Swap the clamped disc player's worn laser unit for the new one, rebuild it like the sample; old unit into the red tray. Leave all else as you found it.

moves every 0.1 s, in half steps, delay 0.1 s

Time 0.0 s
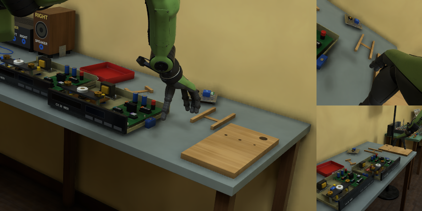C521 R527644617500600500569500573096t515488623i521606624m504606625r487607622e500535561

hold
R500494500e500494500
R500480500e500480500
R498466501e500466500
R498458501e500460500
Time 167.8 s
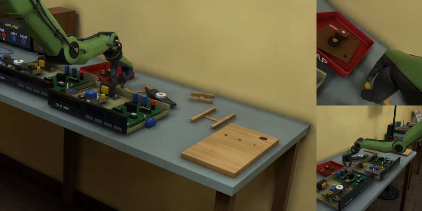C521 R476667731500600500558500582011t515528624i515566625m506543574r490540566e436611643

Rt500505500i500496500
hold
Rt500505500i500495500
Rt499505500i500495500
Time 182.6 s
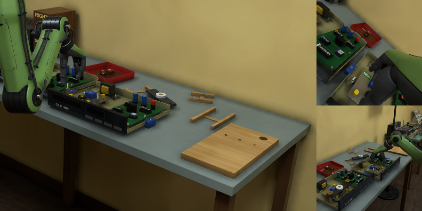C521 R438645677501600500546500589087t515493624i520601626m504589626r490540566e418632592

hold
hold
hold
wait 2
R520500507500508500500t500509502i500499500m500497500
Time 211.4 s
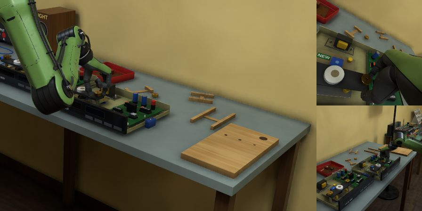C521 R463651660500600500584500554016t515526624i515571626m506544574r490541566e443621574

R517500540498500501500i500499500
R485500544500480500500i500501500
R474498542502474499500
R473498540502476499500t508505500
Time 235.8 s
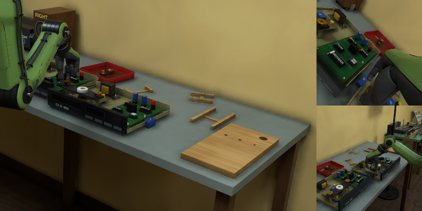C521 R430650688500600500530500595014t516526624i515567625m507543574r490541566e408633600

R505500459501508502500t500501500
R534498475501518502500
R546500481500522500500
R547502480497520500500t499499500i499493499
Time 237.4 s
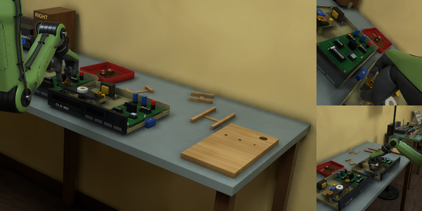C521 R433650682500600501538499593017t516527624i516574626m507543574r490541566e410633595

R541500505500514500500i500491499
R527498537
R493500540500492500500i500499500
R465502526498482501500i500501500
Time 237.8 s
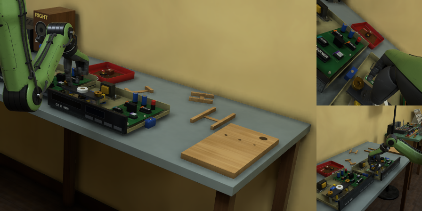C521 R439650686500600500543500590014t513526624i515566625m507543574r490541566e416632598

R454500519500480500500
R454500519502480499500t508504500
R461500494502486499500t509508500
R475500464t505507500
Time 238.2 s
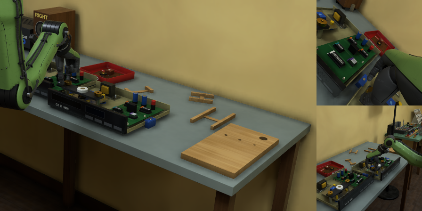C521 R431650689500600501531499595016t515524624i515567625m507543574r490541566e410633601

R505500459498508501500t500502500
R535500474500518500500t498499500
R546500481500522500500
R547502480498522501500
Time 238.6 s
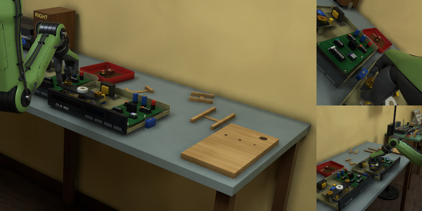C521 R434650682500600501540499592017t516527624i515574626m507543574r490541566e413633593

R541502505498514501500i499491499
R527500537i500495499
R495500541500492500500i500499500
R465500526500482500500i500501500
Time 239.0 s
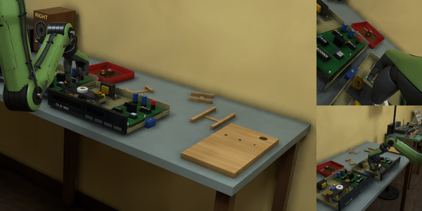C521 R440651685500600500545500589014t515526624i515566625m507543574r490541566e418632596

R453498520502480499500t502501500
R457498522503480500500t508505500
R473500520500488500500t508509499
R491502512500496500500t505509499
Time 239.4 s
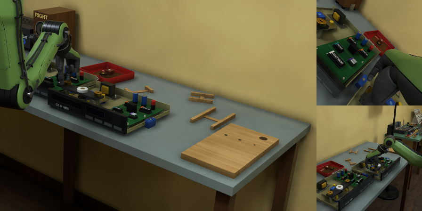C521 R431650689500600500532500595017t515523625i515567625m507543574r490541566e410633601

R498500501t500502500
Rt499499500
R495498494t498498500
R487500472500498500500
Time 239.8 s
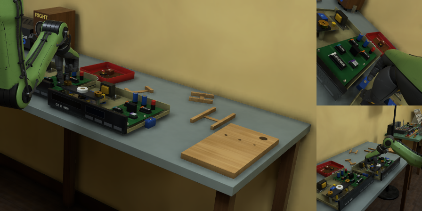C521 R431650690500600500531500595013t516527624i515567625m507543574r490541566e409633602

R483500450
R506498458500508500500
R535498477500518500500
R546500481498522501500
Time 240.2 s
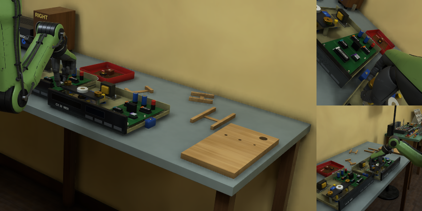C521 R431650682500600501536499593017t515526624i516573626m507543574r490541566e410633594

R549502479498522501500i499493499
R542502503500514500500i500489498
R526500535i500493499
R494498542499492498500i500499500
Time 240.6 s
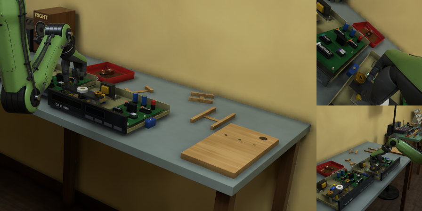C521 R440650683500600501545500589013t515526624i515566625m507543574r490541566e417632596

R466500528499484498500i500501500
R456500521500480500500i500502500
R455498516501480502500
R461500491500486500500t507508500
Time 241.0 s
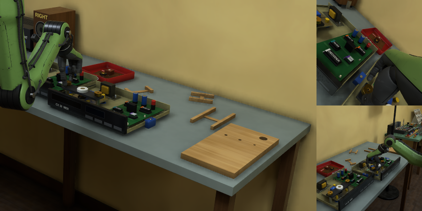C521 R433650688500600500534500594020t512521625i515567625m507543574r490541566e412633600

R475502464500496500500
R506500461501508502500t501501500
R534498475500518500500t499499500
R546500481500520500500
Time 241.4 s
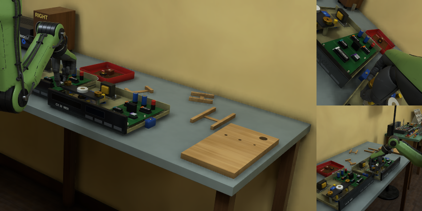C521 R431650682500600501536500593017t516527624i517574626m507543574r490541566e410633594

R549502479499520498500i499493499
R541502502500516500500i499489499
R526498535500506500500
R495498541499492498500i500499500
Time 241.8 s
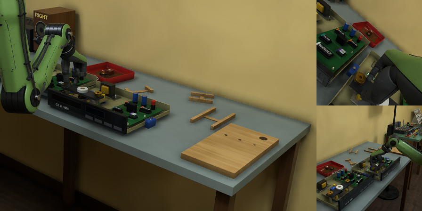C521 R439650682500600501546500589014t516526625i515567625m507543574r490541566e417632593

R466502528500482500500
R453500520500480500500i500502500
R454498519501480502500
R462498493502486499500t506507499
